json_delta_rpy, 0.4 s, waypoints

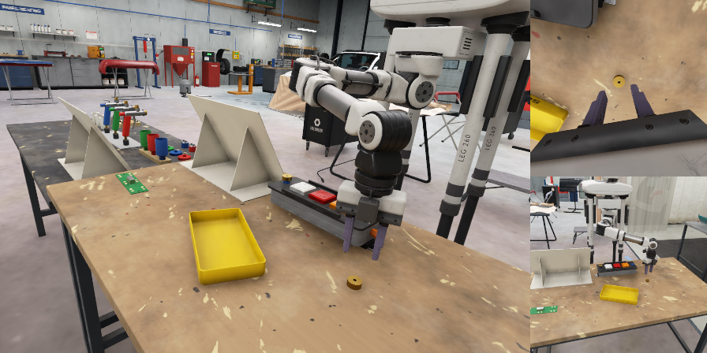R 742 207 82, 0 0 -100, -42 91 0, 42. Base. Camera 1220 461 407, -62 -70 -36, -76 65 6

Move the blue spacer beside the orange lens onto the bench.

{"arm": {"position": {"x": -53.0, "y": -29.2, "z": 46.7}, "rotation": {"roll": -0.3, "pitch": 0.1, "yaw": 8.2}, "grip": 0.30}}
